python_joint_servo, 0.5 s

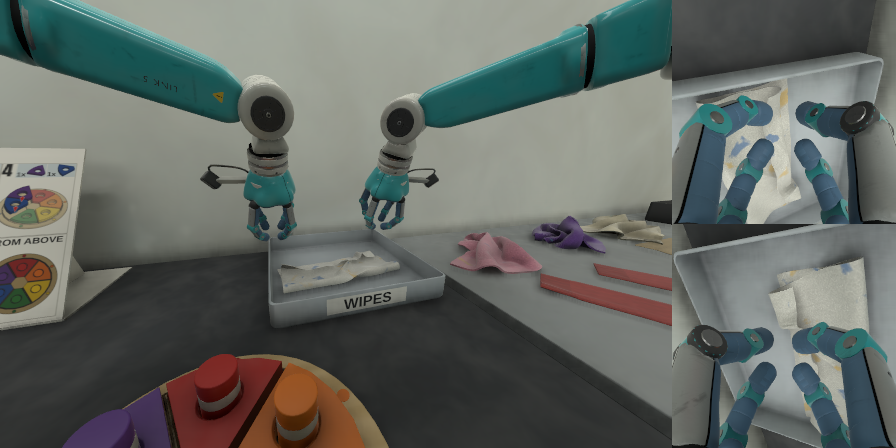R joints 93 37 -89 71 83 -60 -80, 644 -129 115, 41 8 -91, -68 68 -25, 23, tips 0 -19 122, 17 0 122, 0 18 121, -17 0 121. L joints 97 31 -90 78 -103 73 127, 590 86 117, 40 9 -91, 51 81 30, 26, tips 0 20 123, 20 0 123, 0 -20 123, -20 0 123. Torso joints 402. Base. Camera 171 -6 242, 96 -6 -27, -7 -100 0
right.servo_j([1.622, 0.644, -1.556, 1.232, 1.450, -1.041, -1.403])
right.gripper.move(0.023)
right.move_thumb(0.000, -0.019, 0.122)
right.move_index(0.017, 0.000, 0.122)
right.move_middle(0.000, 0.018, 0.121)
right.move_ring(-0.017, 0.000, 0.121)
left.servo_j([1.685, 0.539, -1.569, 1.368, -1.806, 1.267, 2.212])
left.gripper.move(0.026)
left.move_thumb(0.000, 0.020, 0.123)
left.move_index(0.020, 0.000, 0.123)
left.move_middle(0.000, -0.020, 0.123)
left.move_ring(-0.020, 0.000, 0.123)
torso.move(0.402)
base.move(0.000, 0.000, 0.000)

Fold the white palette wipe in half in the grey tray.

right.servo_j([1.527, 0.619, -1.621, 1.271, 1.192, -0.842, -1.335])
right.gripper.move(0.029)
right.move_thumb(0.000, -0.021, 0.123)
right.move_index(0.021, 0.000, 0.123)
right.move_middle(0.000, 0.021, 0.123)
right.move_ring(-0.021, 0.000, 0.123)
left.servo_j([1.656, 0.346, -1.710, 1.287, -2.059, 1.274, 2.407])
